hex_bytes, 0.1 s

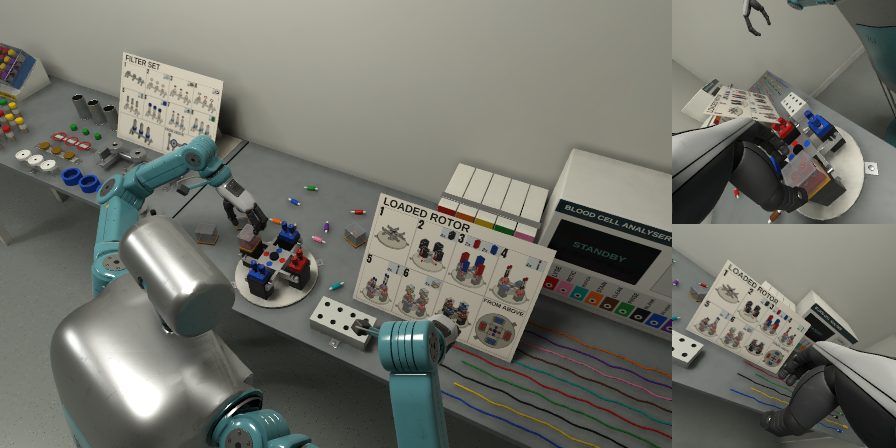R 161 780 401, 0 100 0, 71 0 71, 51, tips 15 14 124, 21 79 125, 4 80 125. L -235 932 850, 3 100 0, -90 3 44, 51, tips 15 -14 124, 21 -80 125, 4 -80 125. Base. Camera 1092, 0 74 68, 100 0 0

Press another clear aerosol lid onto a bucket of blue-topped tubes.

8008008008008008007928008008008008008008008008007E78D77E37EC80379B571800800800800800800800800800800800800
